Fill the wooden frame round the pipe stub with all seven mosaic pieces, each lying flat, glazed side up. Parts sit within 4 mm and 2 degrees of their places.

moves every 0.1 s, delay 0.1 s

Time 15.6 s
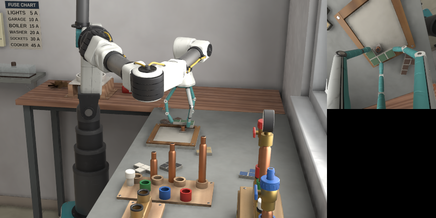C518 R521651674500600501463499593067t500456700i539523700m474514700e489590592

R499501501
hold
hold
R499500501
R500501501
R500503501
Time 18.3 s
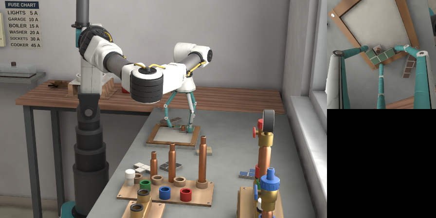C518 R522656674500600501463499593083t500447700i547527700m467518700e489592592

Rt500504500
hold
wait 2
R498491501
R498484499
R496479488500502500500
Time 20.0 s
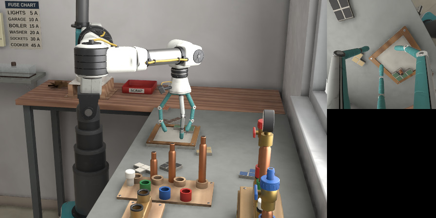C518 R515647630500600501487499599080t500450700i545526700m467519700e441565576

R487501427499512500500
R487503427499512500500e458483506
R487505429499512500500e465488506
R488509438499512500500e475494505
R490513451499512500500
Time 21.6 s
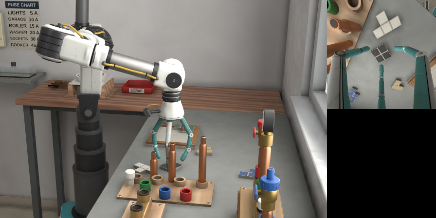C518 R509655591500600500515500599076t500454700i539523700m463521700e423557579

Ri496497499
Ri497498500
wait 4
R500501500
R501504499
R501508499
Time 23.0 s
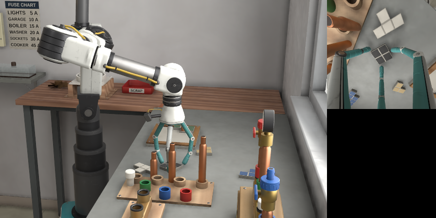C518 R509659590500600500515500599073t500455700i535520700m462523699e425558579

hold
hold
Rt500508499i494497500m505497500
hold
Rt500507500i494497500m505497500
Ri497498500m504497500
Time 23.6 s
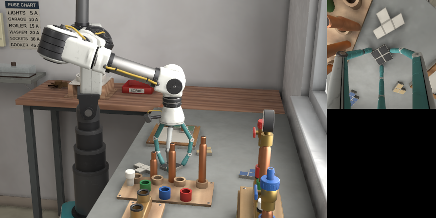C518 R509659590500600500515500599062t500462699i530518700m466520699e425558579

Ri497497499
Rt500503500i495496499m504497500
Rt500504499i494495499m504496500
Rt500506499m505496500
Rt500507499i494496499
Rt500507499m507496499
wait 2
R499494501
R499487502
R499478502
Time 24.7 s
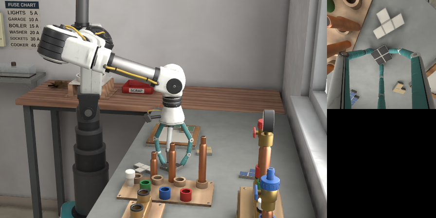C518 R509659590500600500515500599058t500464700i528516700m467519700e425558579

R499473501
R499477501e494501500
Re498501500
hold
hold
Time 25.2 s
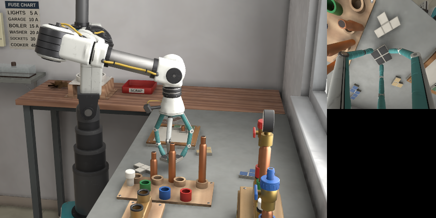C518 R509651590500600500515500599058t500464700i528516700m467519700e423557579

hold
R502496515500497500500
R506494531500493500500
R510492551500489500500e520509495
R513491563500486500500e528513494
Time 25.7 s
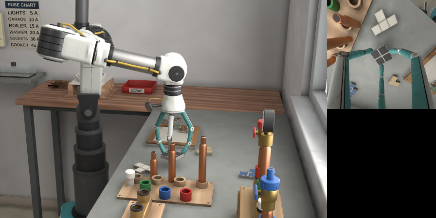C518 R511650597500600500509500600058t500464700i528516700m467519700e426557578

R514490571500485500500e535518493
R515490574500485500500
R515491575500485500500
R515492574500485500500
R515494574501485500500
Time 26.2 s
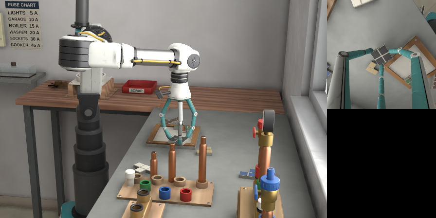C518 R516647623500600499491500600058t500464700i528516700m467519700e439564577

R514497572501484500500
R512503564501484500500
R509509551500485500500
R505513533500488499500
R502514517500492499500
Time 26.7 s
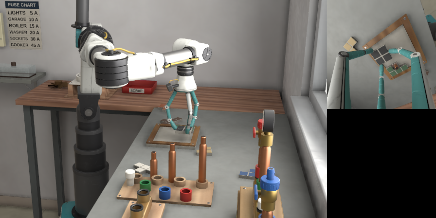C518 R521648648500600500470500595058t500464700i528516700m467519700e464577579

R499511506501495500500
R499506502
hold
R499500501500500499500
R499499501
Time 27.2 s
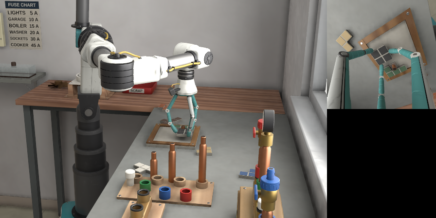C518 R522652650500600501464499593058t500464700i528516700m467519700e467579580

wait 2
R499499501
R498500501501500500500
R498502501
R498504501
R499506502
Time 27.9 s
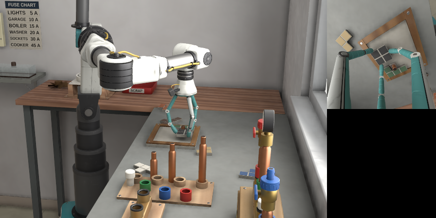C518 R522653650500600501465499594058t500464700i528516700m467519700e467579580

R499506502
R499505502
R499504501
hold
R500501501
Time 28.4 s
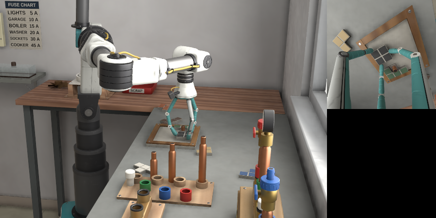C518 R522655651500600501465499594058t500464700i528516700m467519700e467579580

R500500501
hold
hold
hold
Rt500493500i507504501m494504500
Rt500492501m493504501
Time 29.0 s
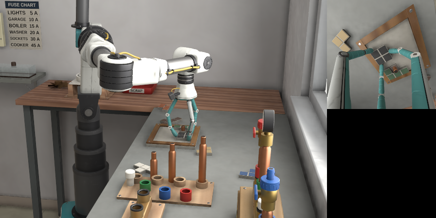C518 R522656651500600501465499594058t500464700i528516700m467519700e467579580

Rt500491501i507504501m492504501
Rt500496500i505503500m496502500
Rt500499499i504502499m499500499
R499499501t500501499i504502499m498500499
Rt500501500i503502499m500499499
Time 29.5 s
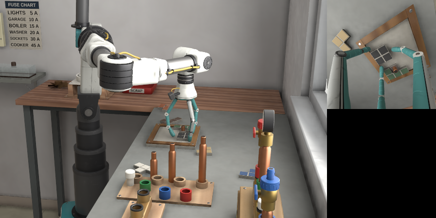C518 R522656651500600501465499594077t500455700i537521701m460523700e467579580

Rt500501500m501499499
hold
Rm501500500
hold
Rt500499500
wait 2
R499491501
R498484499
R493479491500497500500
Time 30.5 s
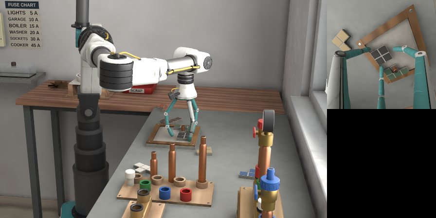C518 R522656651500600501465499594078t500455700i540523700m462522699e467579580

R487479479499494500500
R480483464499490500500
R474486453500488500500e436463491
R470490446500487500500e427461494
R469492443500487500500e425461499
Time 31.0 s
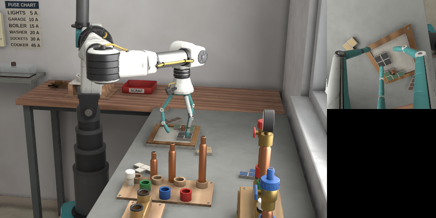C518 R517649641500600501457500590078t500455700i540523700m462523699e455571577

R468494442500487500500e427465504
R468496441499486500500e431470508
R468497441499486500500
R469498441499486500500
R468499442500486500500
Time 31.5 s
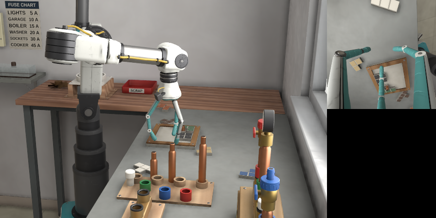C518 R504647615500600501439500579078t500455700i540523700m462522699e422556579

R469501442500486500500
R468503441499486500500e456493515
R469505443499486500500e463499513
R473509451499486500500
R479513462499487500500
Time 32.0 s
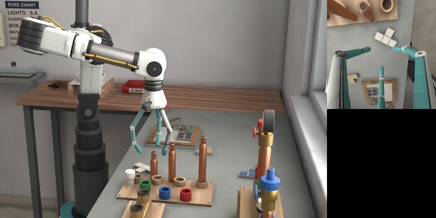C518 R493648594500600501427500568078t500455700i540523700m462522699e407553584

R487516476499489500500
R493516488499492500500
R498511496
R499506500
hold
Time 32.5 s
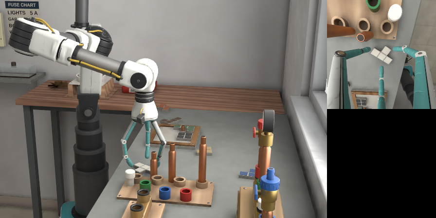C518 R488654583500600500418500557078t500455700i540523700m462522699e402554585

hold
hold
R500499501
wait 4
R501499502
hold
hold
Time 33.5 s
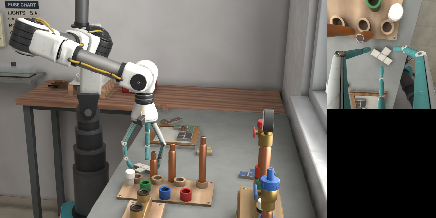C518 R488655583500600500418500557078t500455700i540523700m462522699e403554585

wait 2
R500501501
R500504500
R500508500
R500510501
R500510501
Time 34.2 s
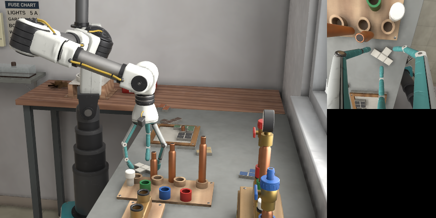C518 R488656583500600500418500557078t500455700i540523700m462522699e403554585

R500508501
hold
hold
hold
hold
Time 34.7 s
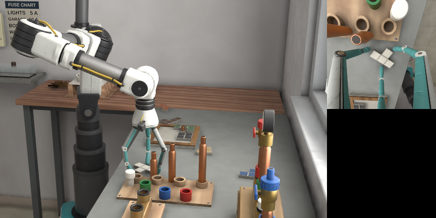C518 R489659583500600500418500557078t500455700i540523700m462522699e404555584

Rt500507500i494496500m505497500
hold
Rt500506500i494496500m505497500
Rt500503500i495497500m505497500
Rt500502500i496498500m505497500
Rt500502500i496498500m505497500
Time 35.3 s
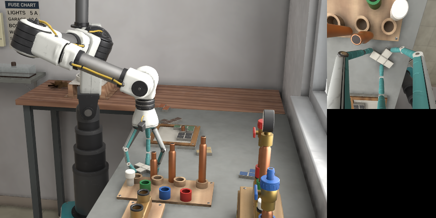C518 R489659583500600500418500557061t500463700i533519700m468518700e404555584

Rt500503500i493497499m505497500
Rt500504500i492497499m506497500
Rt500505499i492498499m507497499
Rt500506499i492498499m508496499
Rm508497499
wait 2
R500494502
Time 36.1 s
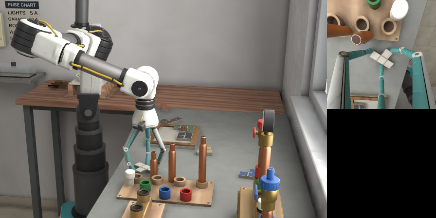C518 R489659583500600500418500557060t500465700i532520700m469518700e404555584

R500487502e498502500
R500478501e495500502
R499473501e494499503
R499477501
hold
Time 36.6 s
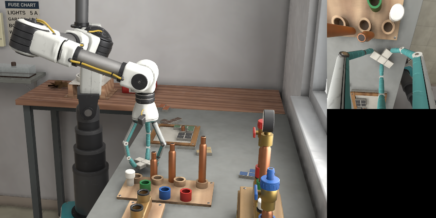C518 R489652583500600500418500557060t500465700i532520700m468518700e402554586

hold
hold
hold
R502497513500492500500
R504495527500483500500
R507494543500471500500
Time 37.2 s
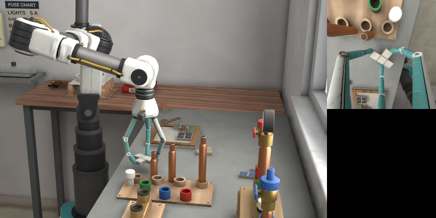C518 R489651585500600500416500554060t500465700i532520700m468518700e402553586

R509493553500461500500e514506493
R510492559500453500500e518508491
R511492562500448500500e523511489
R511492563500445500500e529512488
R511493563501444500500e533514487
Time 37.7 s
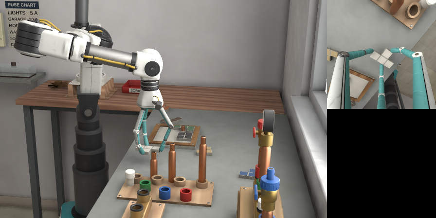C518 R492649603500600500400500507060t500465700i532520700m468518700e407555583

R511493562501444500500e539515487
R511494562500444500500e546516487
R511494563500444500500e552519487
R511496563500444500500
R510497563500446500500
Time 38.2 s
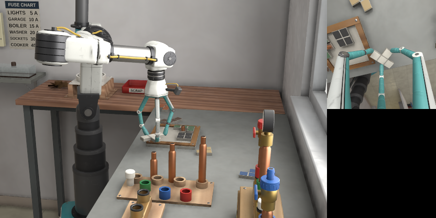C518 R497647630500600500429500430060t500465700i532520700m468518700e429563577

R510500561500450500500
R508505553501457500500
R506509543501465500500
R503513527501476500500
R501513514500484500500
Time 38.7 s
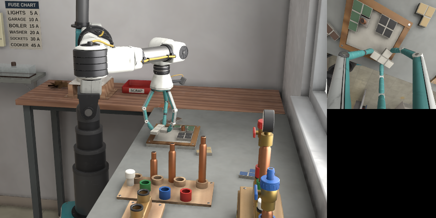C518 R500648650500600500480500402060t500465700i532520700m468518700e451571577

R499511506
hold
hold
R499500501
hold
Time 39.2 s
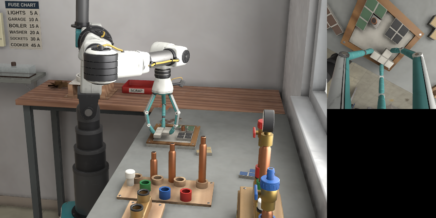C518 R501652653500600500494500400060t500465700i532520700m468518700e456573577

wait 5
R498498501
hold
hold
hold
hold
R498499502499500501500
R497499503
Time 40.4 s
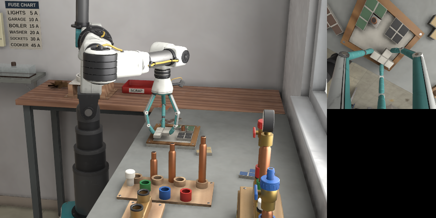C518 R501652653500600500494500400060t500465700i532520700m468518700e455573577

R498500503
R498501503
R499503502
R499505502
R499506501
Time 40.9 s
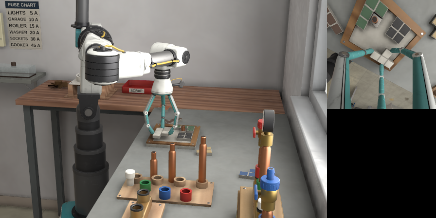C518 R500653654499600499494499400060t500465700i532520700m468518700e457574578

R499506501
R499505501
R498503501
R498501501
R497499500
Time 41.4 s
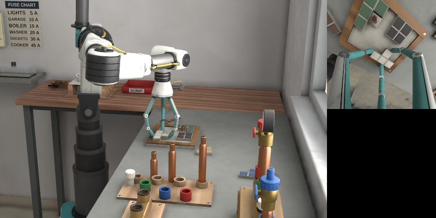C518 R500656654499600499494499400060t500465700i532520700m468518700e457574578

hold
hold
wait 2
Rt500494500i506504500m494504500
Rt500493500i507504500m493504500
Rt500493501i507504501m492504501
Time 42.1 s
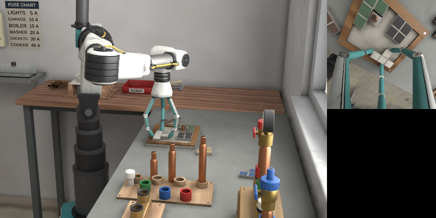C518 R500656653499600499494499400062t500464700i534520700m468519700e457574578

Rt500497500i502501500m496502500
Ri500499499m499500499
hold
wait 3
R499492501
R499484504
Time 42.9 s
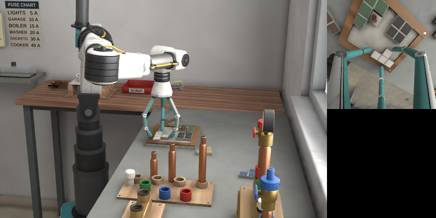C518 R500655653499600499494499400075t500457700i539523699m461522700e457574578

R499480515500503500500
R499480530500506500500
R500484548500510500500
R500488563500512500500
R500491572499514500500e595536543
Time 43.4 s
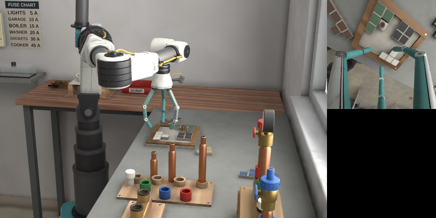C518 R500649663499600500487500401075t500457700i539523699m461522700e466578580

R499494576499514500500
R500495577500514500500
R499496577500514499500
R499497577500515499500e572512576
R498497577500515499500e564499578
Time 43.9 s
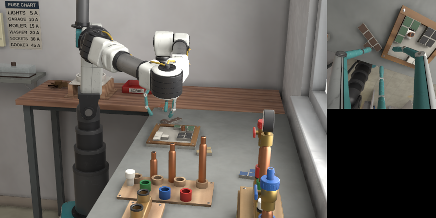C518 R500647692499600499468499405075t500457700i539523699m461522700e504592604

R499498577500515499500e555485577
R499499576501515500500e544485577
R499501575501515500500e535490577
R499502576501514500500
R499504575501514499500
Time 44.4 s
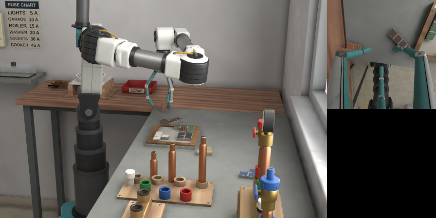C518 R500647722499600499450499414075t500457700i539523699m461522700e527589637

R499506574501514499500
R499510564501514499500
R499513552501514499500
R499515533501511499500
R499515517501508499500
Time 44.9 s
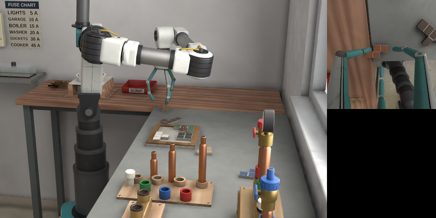C518 R500651748500600499434499425075t500457700i539523699m461522700e533591666

R499512506
R499507501
R499503500500501500500
hold
hold
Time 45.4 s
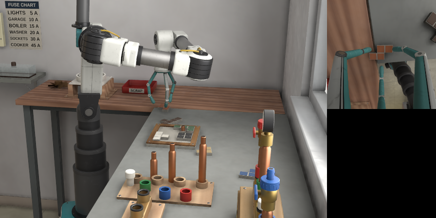C518 R500655750500600500430500429075t500457700i539523699m461522700e533593669

hold
Rt500506500i507504500m506496500
hold
Rt500505500i506503500m506496500
Rt500502500
Rm502499500
